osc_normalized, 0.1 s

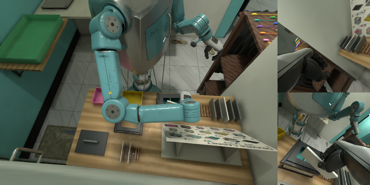R 386 -182 181, -2 2 -100, -30 95 3, 2, tips 15 37 124, 21 54 125, 3 54 125. L 390 152 227, 8 7 -99, -96 -25 -9, 16, tips 15 -31 124, 21 -62 125, 4 -62 125. Base. Camera 420 -530 878, -32 36 -88, 81 58 -6

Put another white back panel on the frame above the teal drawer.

[-0.031, -0.032, -0.020, -0.007, 0.004, 0.098, 1.00, 0.000, 0.000, 0.000, 0.000, 0.000, 0.000, 0.000, 0.000, 0.000, 0.000, 0.000, 0.000, 0.000, 0.000, 0.000, 0.66, 0.000, 0.000, 0.000, 0.000, 0.000, 0.000, 0.000, 0.000, 0.000, 0.000, 0.000, 0.000]
